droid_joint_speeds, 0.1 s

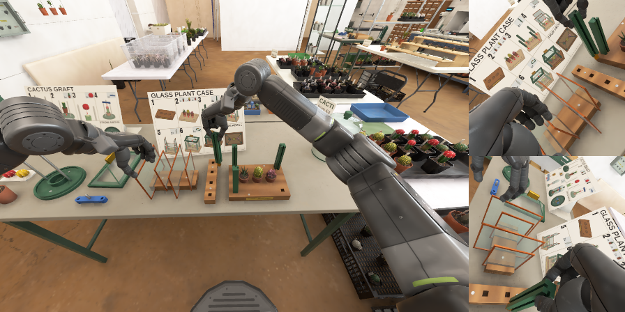R joints 86 13 -59 80 79 -79 -4, 529 57 223, 1 1 -100, 41 91 2, 4, tips 15 34 123, 16 61 125, 7 44 64, -10 42 56, -22 41 52. L joints 92 75 -72 127 79 -73 35, 419 263 202, 0 0 -100, -94 33 0, 48, tips 15 -15 124, 21 -78 126, 4 -78 126, -12 -78 122, -28 -81 109. Torso joints 263. Base. Head -1 40. Camera 110 1 536, 72 -1 -69, -1 -100 0

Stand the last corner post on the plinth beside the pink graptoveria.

[0.09, 0.18, -0.02, 0.42, -0.33, -0.14, 0.94, 1.00, 0.000, 0.000, 0.000, 0.000, 0.000, 0.000, 0.000, 0.000, 0.000, 0.000, 0.000, 0.000, 0.000, 0.000, 0.000, 0.00, 0.00, 0.00, 0.00, 0.00, 0.00, 0.00, 0.50, 0.000, 0.000, 0.000, 0.000, 0.000, 0.000, 0.000, 0.000, 0.000, 0.000, 0.000, 0.000, 0.000, 0.000, 0.000, 0.000, 0.000, 0.000, 0.00, 0.00, 0.00]
